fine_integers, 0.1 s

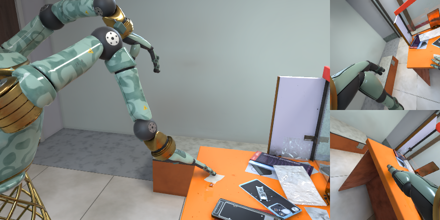R 427 -235 650, 1 -1 -100, 94 -35 1, 26, tips 47 87 63, 22 121 81, 3 129 85. L 423 -55 927, 0 0 -100, -100 0 0, 81, tips 13 10 103, 18 -89 104, 3 -89 105. Camera 36 -700 1070, 55 77 -33, 81 -59 -1
42655,-23507,65033,25709,17903,51,2554,4668,8728,6254,2242,12144,8061,296,12939,8518,42262,-5531,92680,-22203,22222,23,8060,1268,1029,10332,1784,-8901,10427,346,-8950,10526

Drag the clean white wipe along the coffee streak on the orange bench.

42647,-23487,65032,25751,18016,-41,2358,4678,8772,6270,2245,12197,8044,517,12617,8837,42317,-5520,92646,-22210,22231,40,8060,1268,1029,10332,1784,-8901,10427,346,-8949,10526
